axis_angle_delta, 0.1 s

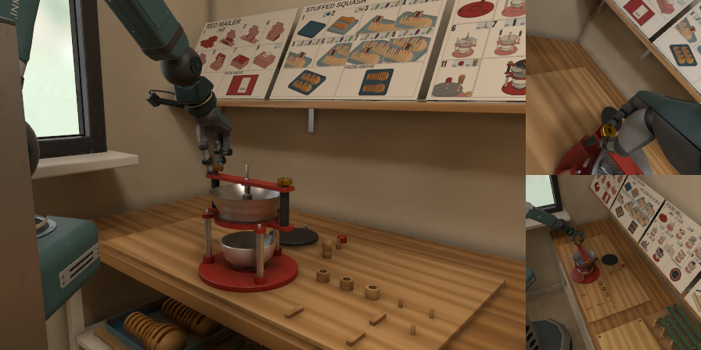R 480 -219 226, 0 0 -100, 87 -49 0, 12, tips 14 27 125, 16 65 126, 7 44 69. Base. Camera -472 -366 382, 98 4 -18, 4 -100 0

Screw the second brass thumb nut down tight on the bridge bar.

position: 0.0 0.0 0.0; rotation: -0.29 0.20 -0.94 0.1; gripper: 1.6; thumb: 0.3 -0.3 0.0; index: -0.1 0.4 0.0; middle: 0.0 0.0 0.0
base: 0.0 0.0 0.0
